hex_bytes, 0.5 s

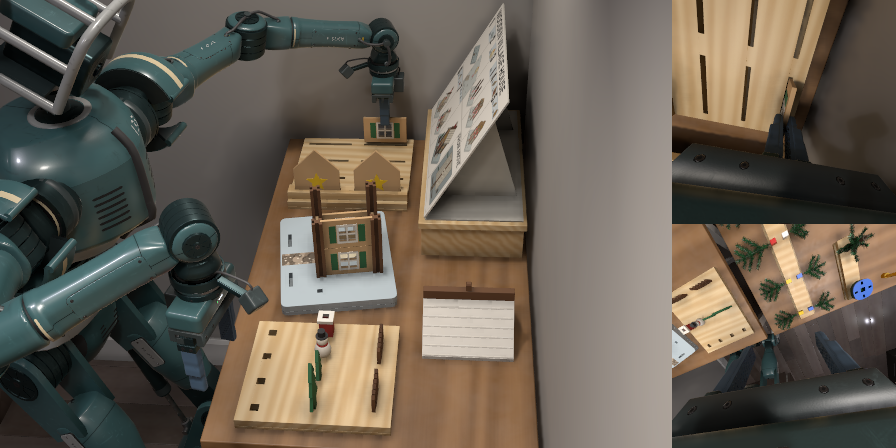R -215 873 887, 0 100 0, -31 0 -95, 84. L 45 1111 1873, 0 100 1, 12 -1 99, 5. Base. Camera 1202, -4 60 80, 100 6 0

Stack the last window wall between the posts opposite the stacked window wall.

8008008008008008003C885E54D39180580A7A2FFF800800800
